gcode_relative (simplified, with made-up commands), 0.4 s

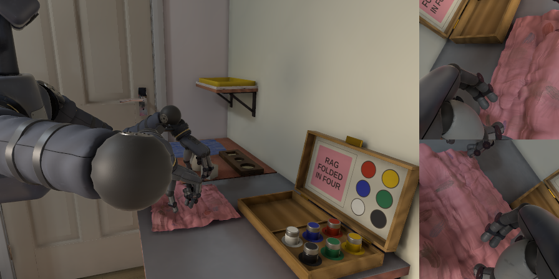R 443 -85 837, 0 0 -100, 89 45 0, 30, tips 15 24 124, 23 70 125, 6 69 125, -10 41 66, -21 39 60. L 533 105 838, 0 0 -100, -76 65 0, 27, tips 15 -27 124, 24 -70 125, 6 -67 125, -10 -40 65, -21 -39 59. Base. Camera 307 -790 1216, 28 92 -26, 96 -29 0

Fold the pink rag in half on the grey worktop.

T1 G91 G1 X28.4 Y-6.5 Z0.2 A0.1 B0.2 C-5.6 S29.9
T2 G91 G1 X-33.9 Y0.5 Z-0.2 A0.0 B0.1 C14.9 S30.1
T2 M100 (thumb) 0.1 4.0 1.1
